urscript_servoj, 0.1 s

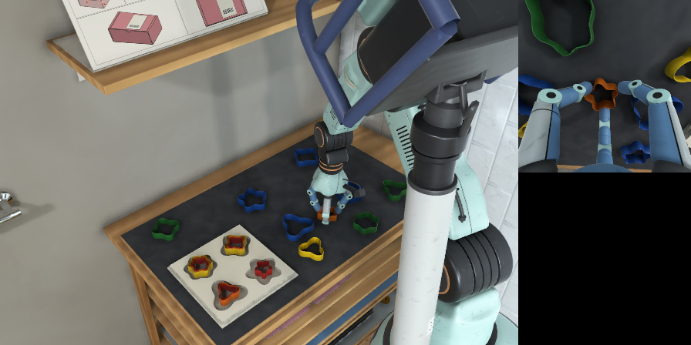R joints 17 32 116 3 27 -88, 416 -133 896, 0 0 -100, 38 93 0, 44, tips 0 -29 147, 27 16 146, -26 15 147. Torso joints 312. Base. Camera -254 628 1823, 62 -49 -62, -64 -77 -3
servoj([0.3027, 0.5631, 2.0217, 0.0582, 0.4760, -1.5394])
rq_move(176)
set_thumb([0.000, -0.029, 0.147])
set_index([0.027, 0.016, 0.146])
set_middle([-0.026, 0.015, 0.147])
set_torso([0.312])
set_base([0.000, 0.000, 0.0000])

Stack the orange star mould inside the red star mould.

servoj([0.3027, 0.5644, 2.0225, 0.0586, 0.4734, -1.5396])
rq_move(207)
set_thumb([0.000, -0.026, 0.147])
set_index([0.024, 0.014, 0.146])
set_middle([-0.023, 0.014, 0.147])
